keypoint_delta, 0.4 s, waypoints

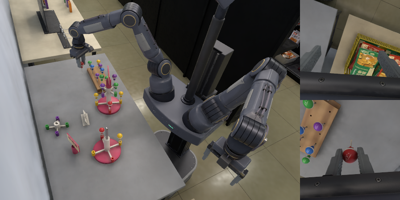R -300 838 1042, 1 100 0, -44 1 -90, 27. L 332 674 343, 0 100 0, 68 0 -73, 110. Base. Camera 1068, 10 72 69, 99 -13 0

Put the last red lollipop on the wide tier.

R538495351500499495500499507 L501500500499500500499500500 B500500500
